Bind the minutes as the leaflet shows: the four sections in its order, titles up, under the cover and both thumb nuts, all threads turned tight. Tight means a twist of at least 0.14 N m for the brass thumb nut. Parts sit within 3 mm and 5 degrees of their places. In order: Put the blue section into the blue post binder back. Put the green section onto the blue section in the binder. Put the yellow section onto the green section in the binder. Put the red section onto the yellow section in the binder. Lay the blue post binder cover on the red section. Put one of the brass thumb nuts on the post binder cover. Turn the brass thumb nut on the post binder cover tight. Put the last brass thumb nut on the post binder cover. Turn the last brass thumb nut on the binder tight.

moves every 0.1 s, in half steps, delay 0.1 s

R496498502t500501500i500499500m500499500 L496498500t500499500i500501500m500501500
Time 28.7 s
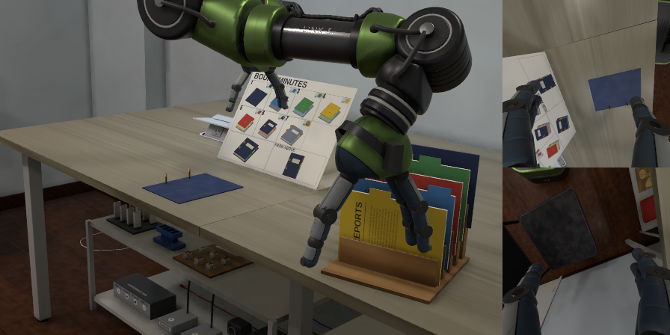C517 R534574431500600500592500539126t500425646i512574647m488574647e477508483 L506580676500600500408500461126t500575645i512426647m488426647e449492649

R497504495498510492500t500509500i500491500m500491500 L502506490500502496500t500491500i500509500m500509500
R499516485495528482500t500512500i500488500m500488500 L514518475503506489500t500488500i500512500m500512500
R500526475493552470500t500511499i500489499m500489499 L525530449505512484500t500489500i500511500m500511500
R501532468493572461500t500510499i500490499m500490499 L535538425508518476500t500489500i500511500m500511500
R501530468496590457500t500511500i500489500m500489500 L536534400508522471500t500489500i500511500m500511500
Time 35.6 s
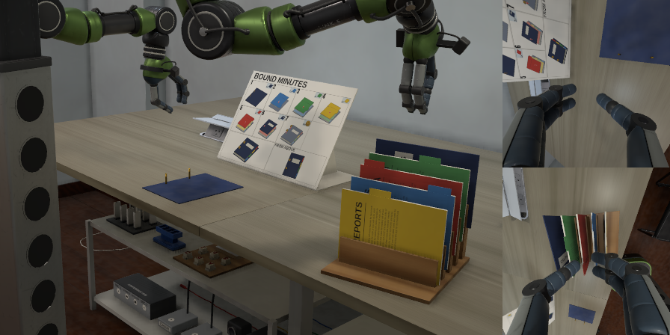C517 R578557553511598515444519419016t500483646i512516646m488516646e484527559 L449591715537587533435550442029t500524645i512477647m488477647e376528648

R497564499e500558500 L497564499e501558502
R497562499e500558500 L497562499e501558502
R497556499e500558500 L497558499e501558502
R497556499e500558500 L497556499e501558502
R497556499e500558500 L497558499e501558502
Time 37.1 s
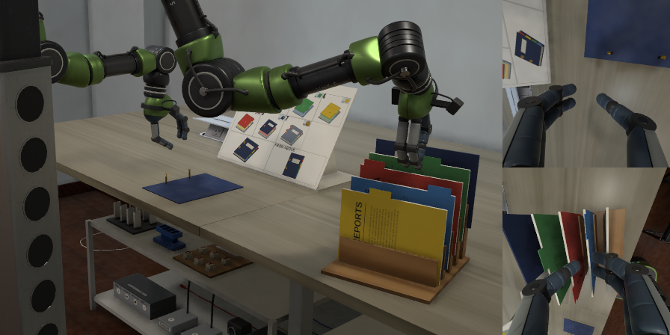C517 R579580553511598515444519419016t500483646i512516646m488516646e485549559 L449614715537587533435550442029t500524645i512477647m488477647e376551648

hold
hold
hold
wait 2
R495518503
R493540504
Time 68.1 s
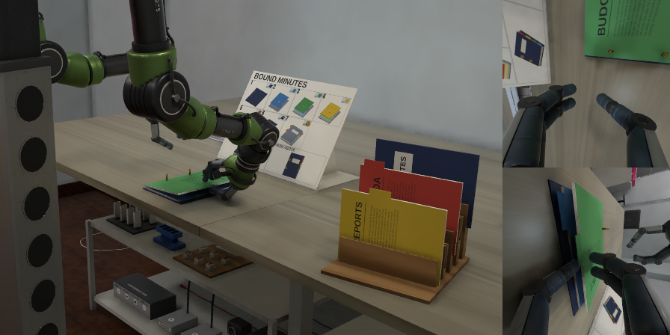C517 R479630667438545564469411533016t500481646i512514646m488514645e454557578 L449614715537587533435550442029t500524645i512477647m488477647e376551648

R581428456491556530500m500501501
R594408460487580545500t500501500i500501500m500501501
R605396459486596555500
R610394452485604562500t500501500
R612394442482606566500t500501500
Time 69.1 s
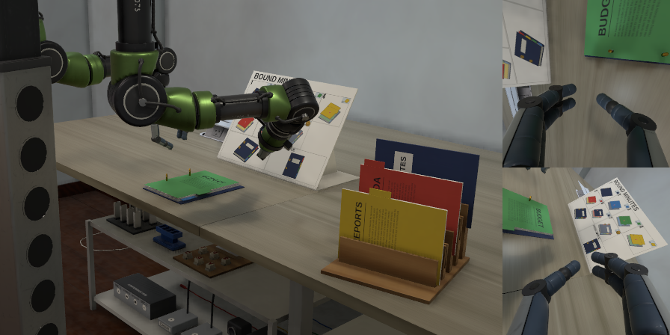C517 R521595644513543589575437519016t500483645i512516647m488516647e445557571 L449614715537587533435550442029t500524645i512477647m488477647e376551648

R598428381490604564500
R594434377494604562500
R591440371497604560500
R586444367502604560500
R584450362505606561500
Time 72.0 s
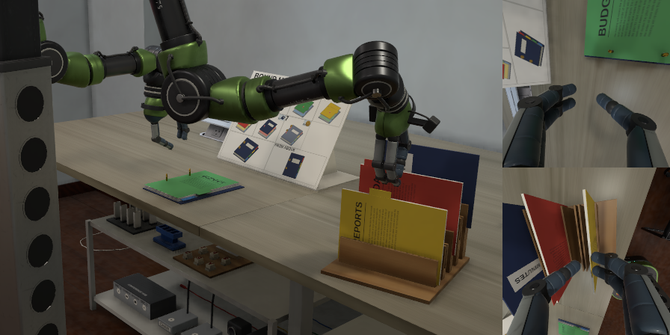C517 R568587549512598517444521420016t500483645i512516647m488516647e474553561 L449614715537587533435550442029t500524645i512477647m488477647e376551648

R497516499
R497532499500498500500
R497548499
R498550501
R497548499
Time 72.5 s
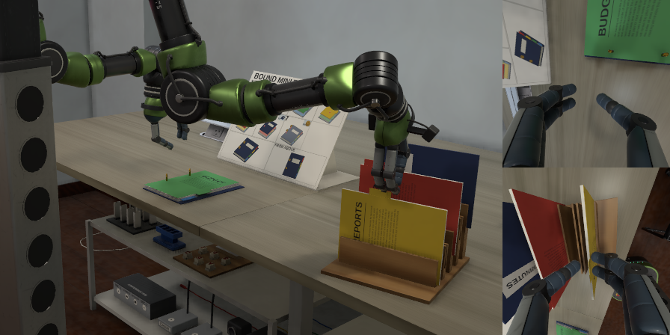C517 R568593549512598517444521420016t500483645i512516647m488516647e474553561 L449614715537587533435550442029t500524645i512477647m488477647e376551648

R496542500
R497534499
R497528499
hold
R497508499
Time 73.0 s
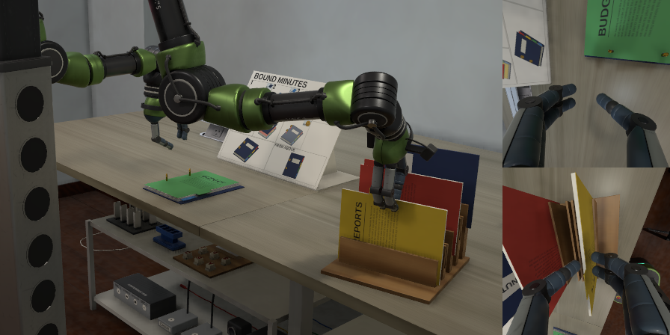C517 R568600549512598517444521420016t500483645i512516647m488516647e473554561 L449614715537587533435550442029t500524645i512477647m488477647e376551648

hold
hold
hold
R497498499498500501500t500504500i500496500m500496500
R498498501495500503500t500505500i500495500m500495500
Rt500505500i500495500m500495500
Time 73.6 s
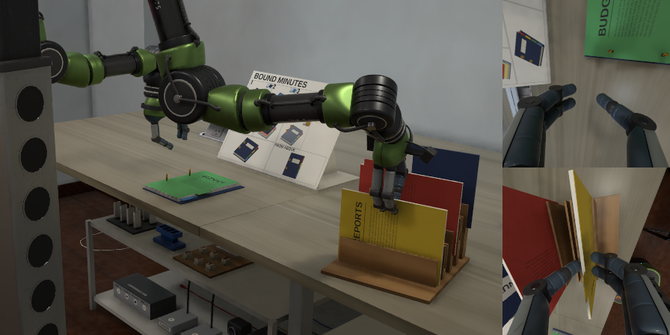C517 R568601549511598516444520419010t500486645i512513647m488513647e473554562 L449614715537587533435550442029t500524645i512477647m488477647e376551648

Rt500505500i500495500m500495500
Rt500505500i500495500m500495500
Rt500505500i500495500m500495500
Rt500506497i500495498m500495498
Rt500518490i500486493m500486493
R497496499t500528482i500478488m500478488
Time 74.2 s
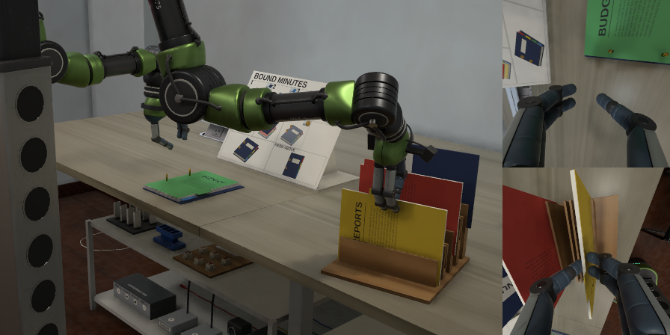C517 R568601550510598515444518419001t500491645i512508647m488508647e474554562 L449614715537587533435550442029t500524645i512477647m488477647e376551648

R497482499t500530480i500476486m500476486
R497464499500500500500i500475486m500475486
R498436501495500503500
R498408501488500506500
R496378505483498507500
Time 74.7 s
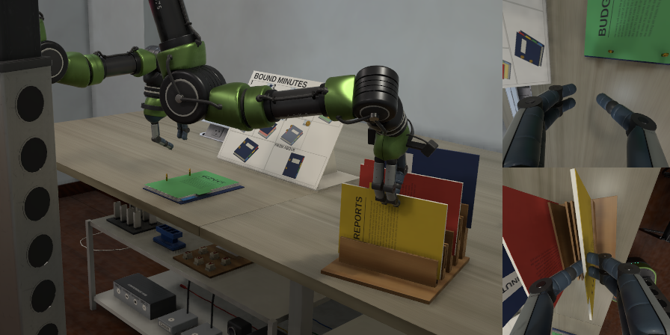C517 R568595549509599513444516419000t500492644i512508646m488508646e474553562 L449614715537587533435550442029t500524645i512477647m488477647e376551648

R489354508481494499500
R469344518484484481500
R449342531487474462500
R426350548487460448500t500527483
R414358565486448439500
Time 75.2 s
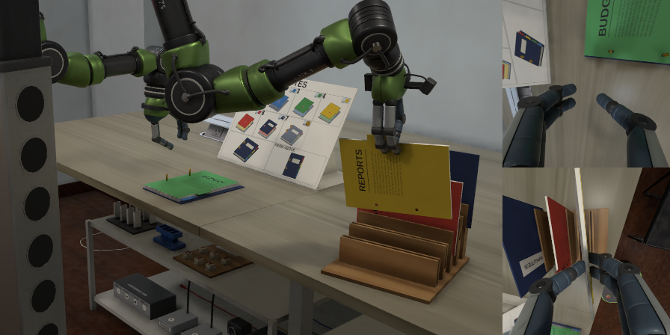C517 R564568553518598503452512413000t500493643i512508647m488508646e472554564 L449614715537587533435550442029t500524645i512477647m488477647e376551648

R411376585485434433500
R416394602484424430500
R430424617485412429500
R449452631486406430500
R467484641491400430500
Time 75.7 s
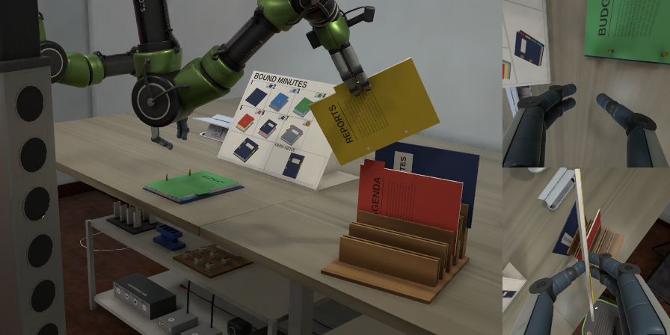C517 R550546571557581511503511401000t500493644i512508647m488508646e455557571 L449614715537587533435550442029t500524645i512477647m488477647e376551648

R478512649496398432500
R485538652503398433500
R483556653509400435500t500526484i500474485m500474485
R477572650511404435500
R467584644513408434500
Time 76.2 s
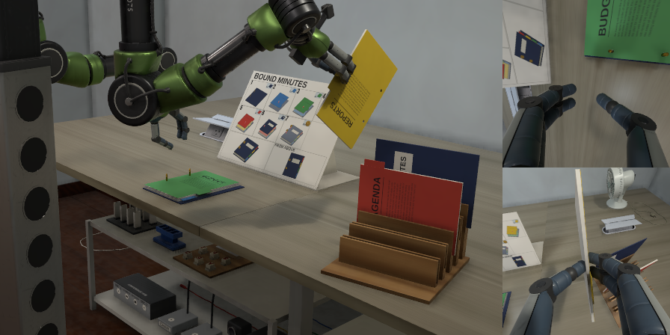C517 R547551604565549557570490429000t500493644i512508647m488508646e445557573 L449614715537587533435550442029t500524645i512477647m488477647e377551648

R453594635513412434500
R439600626513416434500
R423604617511418435500
R412608609511420435500
R402608598512422437500
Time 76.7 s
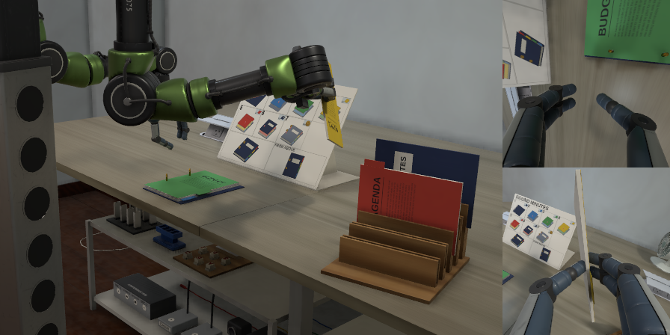C517 R536569630538520590586457473000t500493643i512508647m488508646e444557573 L449614715537587533435550442029t500524645i512477647m488477647e376551648

R394606591512422437500
R389604585516422435500
R384602581518422434500
R381600575522424434500
R378600573526424432500
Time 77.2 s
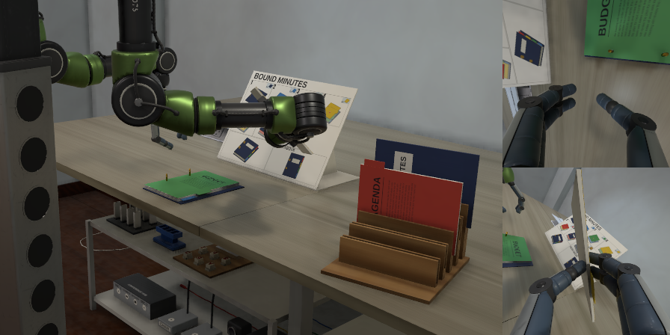C517 R517588646497504600568427505000t500493643i512508647m488508646e448558572 L449614715537587533435550442029t500524645i512477647m488477647e376551648

R378598568529426431500t500525485i500473484
R379598566532428431500
R386592559532434436500
R397586554529442442500
R413574545524452451500
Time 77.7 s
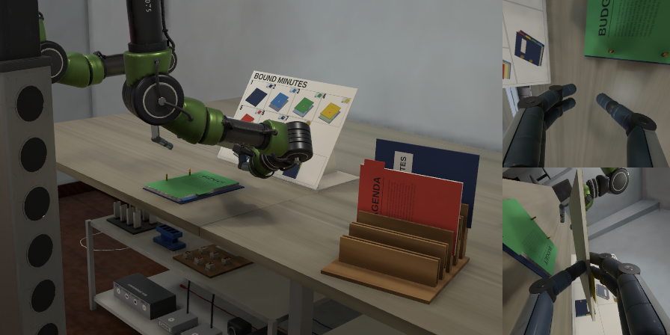C517 R491608661447497585520402509000t500493643i512508647m488508647e455557576 L449614715537587533435550442029t500524645i512477647m488477647e376551648

R426564541518462461500
R443548534513474473500
R455536526509484482500
R473522517t500525486m500473484
hold
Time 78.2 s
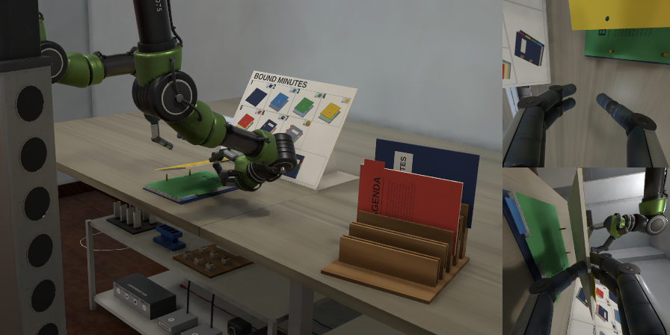C517 R480618667432501574500400502000t500493643i512508647m488508647e458557580 L449614715537587533435550442029t500524645i512477647m488477647e376551648

hold
hold
hold
R489500510
R483504520500498500500
R475506526
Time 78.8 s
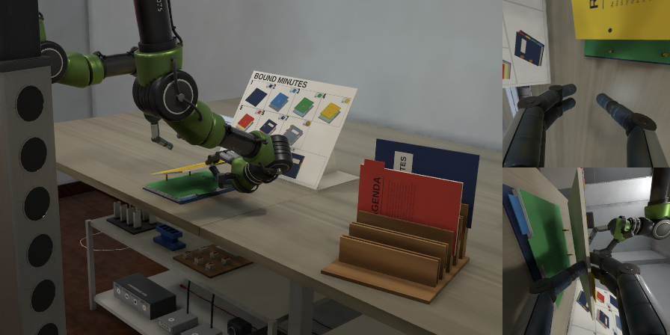C517 R478619668432502573499400502000t500493643i512508647m488508647e458557580 L449614715537587533435550442029t500524645i512477647m488477647e376551648

R476506528t500524487i500472483
R478506523500498500500
R483504520
R489502513
R492502506
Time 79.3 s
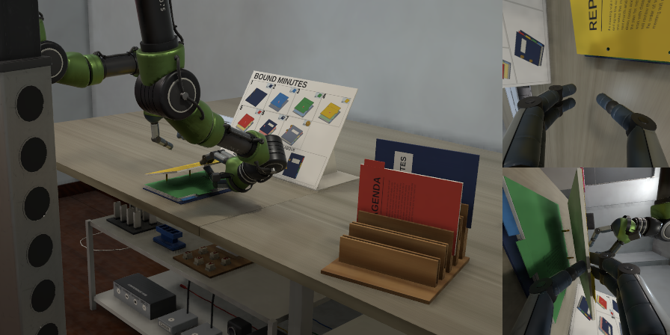C517 R474621673431502572499400502000t500493644i512508647m488508647e459556583 L449614715537587533435550442029t500524645i512477647m488477647e376551648

hold
R497502499
hold
hold
R499500498
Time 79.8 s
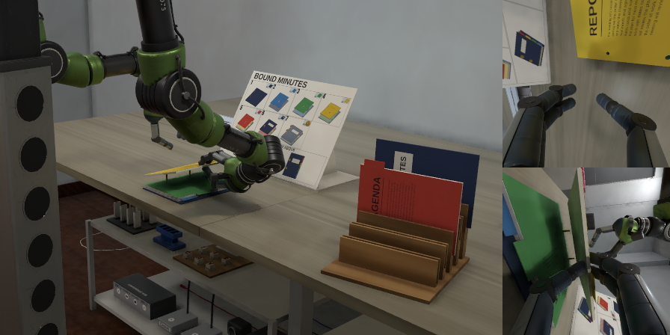C517 R474621674431502572499400502000t500493644i512508647m488508647e460556583 L449614715537587533435550442029t500524645i512477647m488477647e376551648

hold
Ri500472482m500472483
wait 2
R500500496
R502502495
R502504495
R500504496
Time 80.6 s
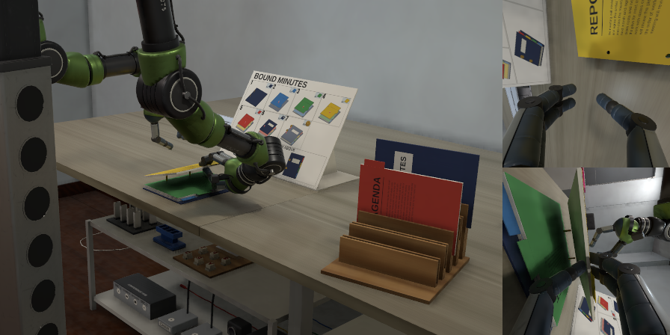C517 R474622673431502572499400502000t500493644i512508647m488508647e460556583 L449614715537587533435550442029t500524645i512477647m488477647e376551648

R500504496
R503504496t500523488
R502504499
R501502502
R497502504
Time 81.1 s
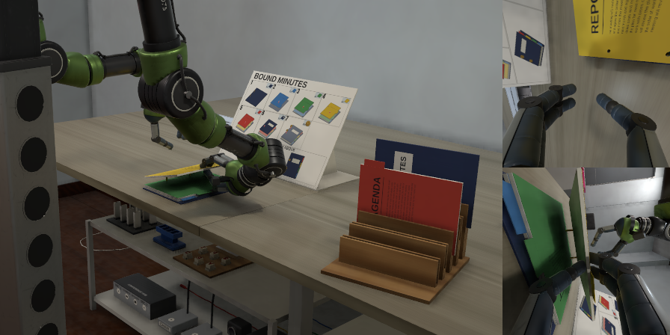C517 R475623673431502572499400502000t500493644i512508646m488508647e461556584 L449614715537587533435550442029t500524645i512477647m488477647e376551648

R494502501
R492502497
R495502494
R496502497
R500502500
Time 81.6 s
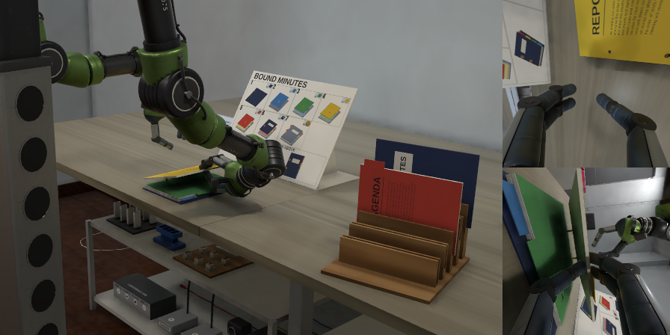C517 R474624673431502572499400502000t500493644i512508647m488508646e461556584 L449614715537587533435550442029t500524645i512477647m488477647e376551648

R499504503494500492500
R498508501485500485500
R498510501476500476500
R497512499473500474500
R497514499469500471500
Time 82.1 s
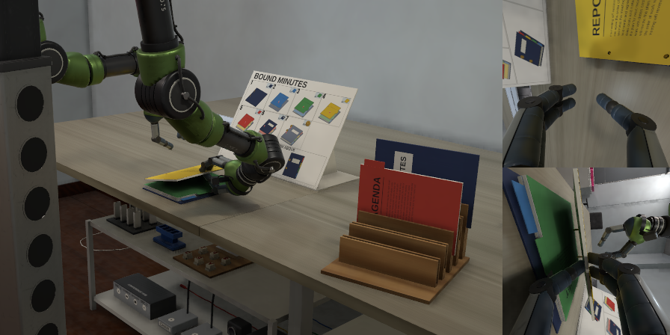C517 R474626673432519571487402514000t500492644i512507646m488507646e458557582 L449614715537587533435550442029t500524645i512477647m488477647e376551648

R499514498468500469500
R499514498468500469500
R499512498471500470500
R499508498479500477500t500526486
hold
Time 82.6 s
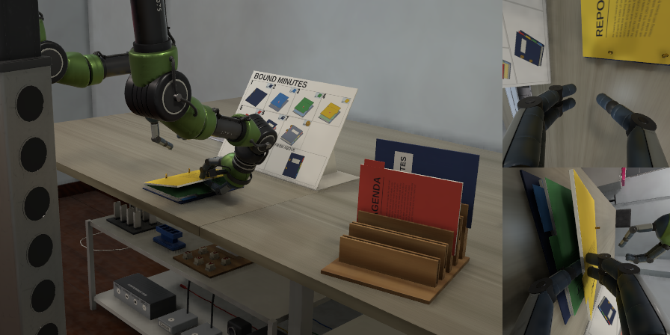C517 R475629673438544565470410532000t500490646i512506645m488506645e454557579 L449614715537587533435550442029t500524645i512477647m488477647e376551648

Rt500528484i500475484m500475484
hold
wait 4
R501500497
Rt500529483i500476485m500476485
hold
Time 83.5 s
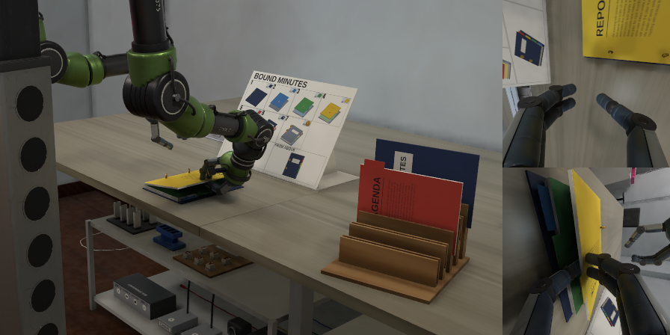C517 R475630673438545564469411533000t500490646i512506645m488506645e454557579 L449614715537587533435550442029t500524645i512477647m488477647e376551648

hold
Rt500522488i500481490m500481490
R503498496t500508497i500493497m500493497
R505498493t500499500i500501500m500501500
R510498488t500498500i500502500m500502500
R514498484t500498500i500503500m500503500
R519498476t500497499i500504499m500504499
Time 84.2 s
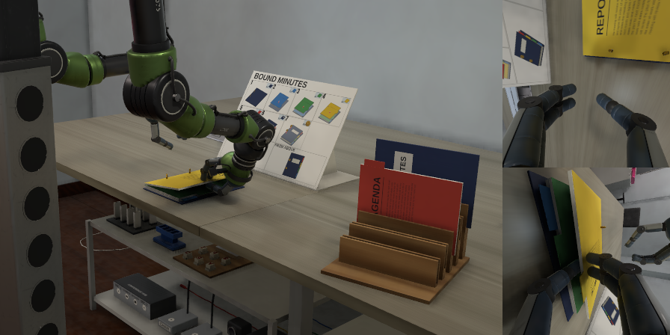C517 R476630672438545564468411533005t500486646i512509645m488509646e454557579 L449614715537587533435550442029t500524645i512477647m488477647e376551648

R530492466t500495499i500506500m500506500
R542480455499506503500i500505501m500506501
R559456453495528516500t500497499i500504501
R573434455490554532500t500499499i500503501
R587414459486578546500t500501500
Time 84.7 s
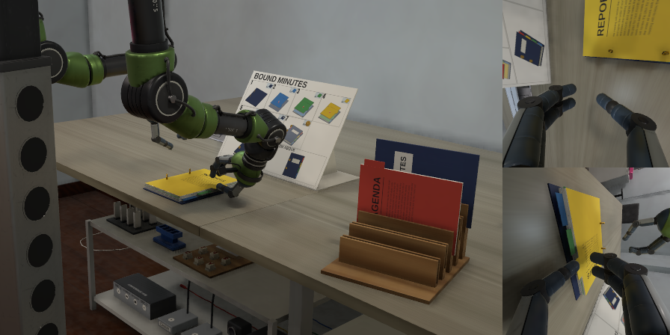C517 R487623663446542573483410540017t500481645i512515646m488515646e453557576 L449614715537587533435550442029t500524645i512477647m488477647e376551648

R594404460484592556500
R598400454482600561500
R600402446481602564500t500501500
R602406436480604565500
R602412427481604567500
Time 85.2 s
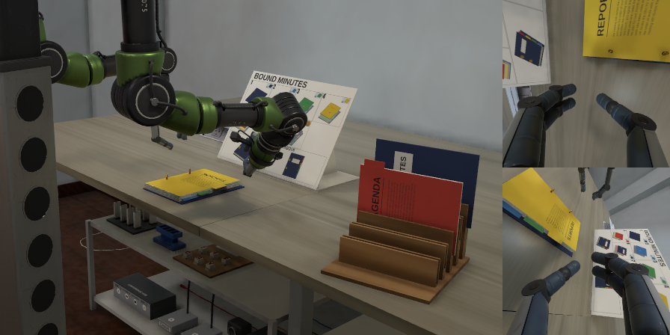C517 R506606655483538591541419542016t500483645i512516646m488515646e447557572 L449614715537587533435550442029t500524645i512477647m488477647e376551648

R599418417481604568500
R596422407481604568500
R596426398483604567500
R598430393487604566500
R597436388489606565500
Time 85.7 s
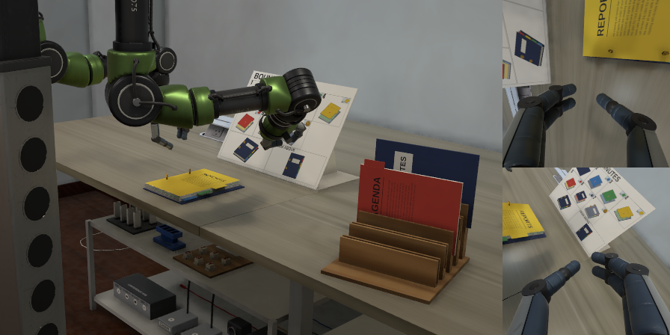C517 R526591637526551582588453501016t500483645i512516646m488515646e443557571 L449614715537587533435550442029t500524645i512477647m488477647e376551648

R597438384492608563500
R596442380497608563500
R595446379501608563500
R593450379507608562500
R590454379510608562500
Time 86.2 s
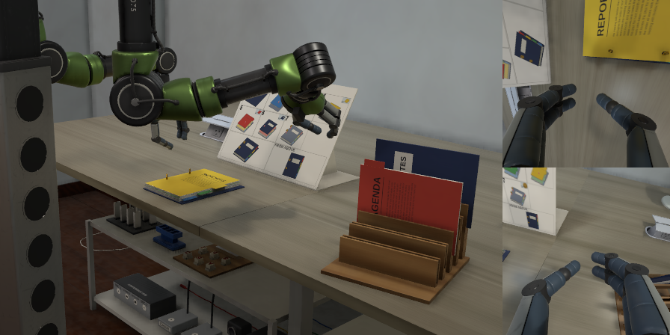C517 R546580613550570551577491437016t500483645i512516646m488515646e448558573 L449614715537587533435550442029t500524645i512477647m488477647e376551648

R588462380515608564500
R587468380518606565500
R586478379519604567500
R586486379519602567500
R582494385516596566500
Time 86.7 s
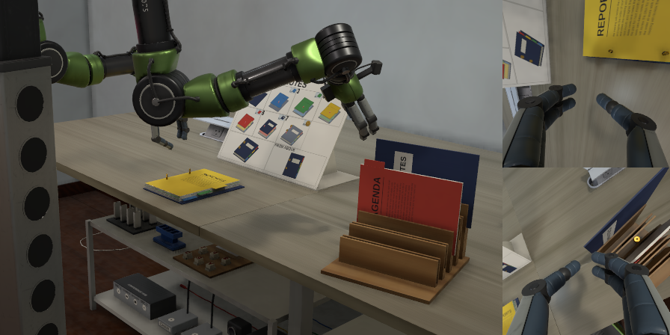C517 R564575589541587526514522404016t500483645i512516646m488515646e462557570 L449614715537587533435550442029t500524645i512477647m488477647e376551648

R577500392514590562500
R569506403511578555500
R559510415507568548500
R546516433504554538500
R534518448501540529500
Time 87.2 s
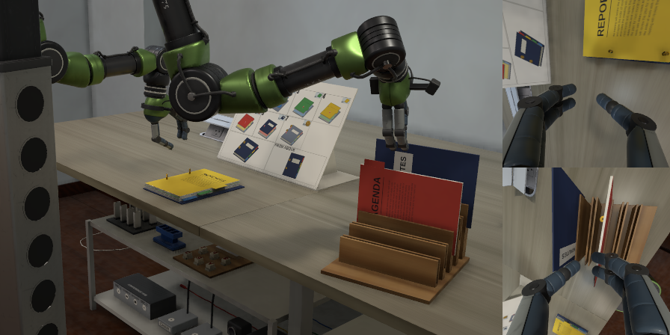C517 R577577570517597518455524414016t500483645i512516646m488515646e479552565 L449614715537587533435550442029t500524645i512477647m488477647e376551648

R519514467500526518500
R509508482
hold
hold
hold
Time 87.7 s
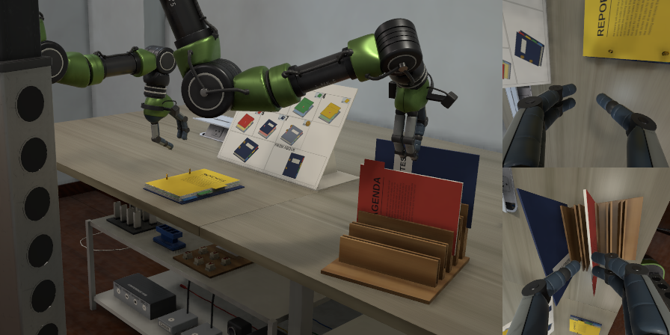C517 R580579566511598517444520420016t500483645i512516646m488515646e483551564 L449614715537587533435550442029t500524645i512477647m488477647e376551648

hold
hold
hold
R496498500
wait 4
R497514499
R497532499
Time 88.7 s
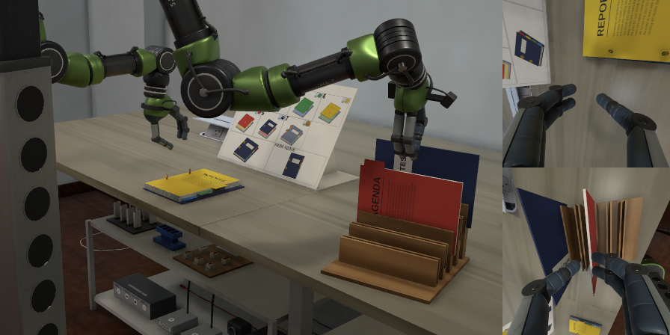C517 R579579566511598517444520420016t500483645i512516646m488515646e482551564 L449614715537587533435550442029t500524645i512477647m488477647e376551648

R497546499
R497552499
R497548499
R497542499
R497534499
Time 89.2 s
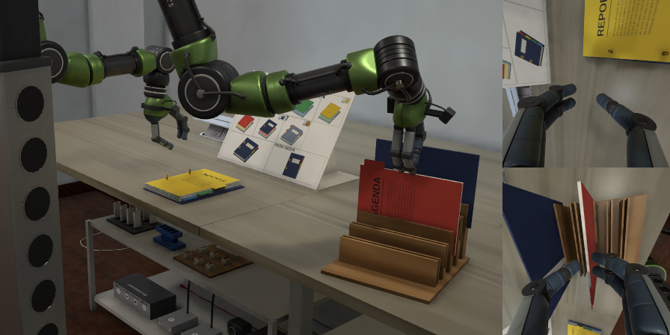C517 R580589566511598517444520420016t500483645i512516646m488515646e481552564 L449614715537587533435550442029t500524645i512477647m488477647e376551648

R497528499
hold
hold
hold
hold
